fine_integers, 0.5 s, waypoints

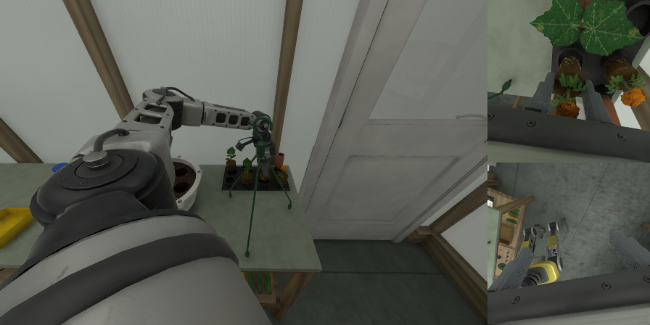R 349 -316 1317, 0 0 -100, 0 -100 0, 110. L 455 436 893, 13 -12 -98, 65 76 0, 39. Base. Head 55 38. Camera 90 71 1325, 45 64 -62, 82 -57 0
34861,-31588,131694,31414,-23,6,11000,45508,43562,89274,10268,27901,-925,3878,0,0,0,9594,6641

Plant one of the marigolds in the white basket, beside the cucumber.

34873,-31574,131668,31415,-22,9,11000,39578,46330,100364,8497,28506,-678,3509,0,0,0,9584,6636
